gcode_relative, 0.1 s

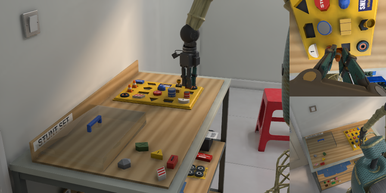R 588 -261 887, 0 1 -100, -44 -90 -1, 18. Camera 296 1398 1512, 27 -88 -38, -96 -28 -3

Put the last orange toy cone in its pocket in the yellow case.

G91 G1 X0.2 Y-8.6 Z-6.7 A-0.1 B-0.4 C-0.3 S10.1
